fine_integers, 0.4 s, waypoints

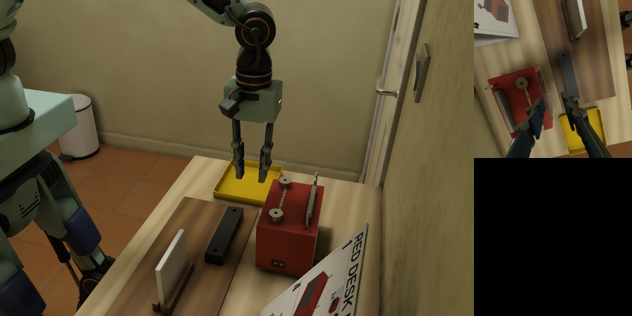R 575 58 202, 0 0 -100, -100 0 0, 34. Base. Camera 745 -616 660, -24 81 -53, 96 29 0
57546,5818,20199,-22219,22195,-32,3389,0,0,0

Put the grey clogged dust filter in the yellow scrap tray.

70033,7562,19583,-22300,22084,-53,3390,-12,-7,1
